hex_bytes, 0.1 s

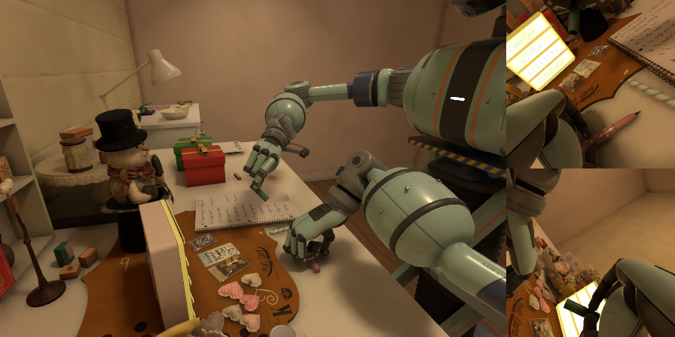R -8 251 536, -47 74 -48, -1 -55 -83, 2, tips 18 34 107, 19 56 108, 6 45 63, -10 43 56. L 102 383 472, 0 100 0, 98 0 21, 3, tips 17 -33 106, 18 -58 107, 6 -43 75, -10 -40 66. Camera 379, -1 35 94, 100 3 0

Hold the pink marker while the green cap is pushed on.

7FC8058077B087683BFFF8008008008008008008008008008008008007FC7F97BE7F78137DEFFF8007ED8018007ED803800800800800800800
